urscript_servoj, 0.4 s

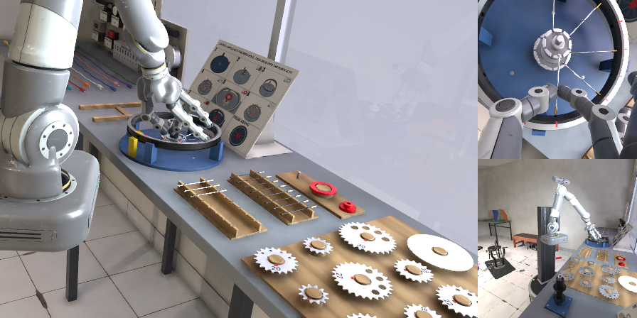R joints -47 6 16 130 -27 25 93, 319 421 90, 28 31 -91, 92 -36 16, 0, tips 0 -12 176, 30 106 170, 0 9 178, -30 111 168. Torso joints 680. Base. Camera 232 -864 552, 21 90 -38, 98 -16 15
servoj([-0.8139, 0.1087, 0.2736, 2.2690, -0.4780, 0.4305, 1.6295])
rq_move(255)
set_thumb([0.000, -0.012, 0.176])
set_index([0.030, 0.106, 0.170])
set_middle([0.000, 0.009, 0.178])
set_ring([-0.030, 0.111, 0.168])
set_torso([0.680])
set_base([0.000, 0.000, 0.0000])

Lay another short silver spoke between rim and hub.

servoj([-0.9018, 0.1371, 0.1931, 2.2257, -0.4692, 0.5433, 1.5486])
set_thumb([0.000, -0.009, 0.174])
set_index([0.030, 0.107, 0.170])
set_middle([0.000, 0.002, 0.175])
set_ring([-0.030, 0.115, 0.165])
set_base([0.000, 0.000, 0.0005])
